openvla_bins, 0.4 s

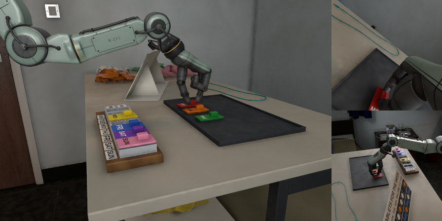R 91 -41 801, 3 96 29, 94 -12 30, 7, tips 19 38 148, 21 73 150, 8 54 76, -14 52 67. Base. Camera 230, -3 -96 -29

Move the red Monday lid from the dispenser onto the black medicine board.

128 130 128 128 128 128 17 126 115 131 126 141 132 128 128 128 128 128 128 128 128 128
